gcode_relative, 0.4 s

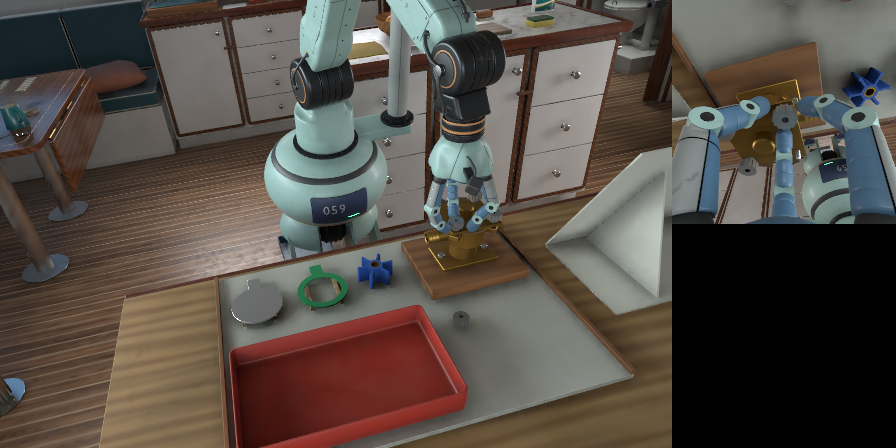R 476 103 136, 0 1 -100, -70 -71 0, 32, tips 0 -24 147, 21 12 146, -21 12 147. Base. Camera 1074 -208 593, -81 15 -56, 24 97 -8

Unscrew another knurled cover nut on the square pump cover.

G91 G1 X-0.1 Y-0.2 Z-1.0 A0.0 B0.0 C1.8 S6.2
M100 (thumb) 0.0 9.9 0.5
M100 (index) -3.4 -1.9 0.7
M100 (middle) 6.0 -3.6 0.2
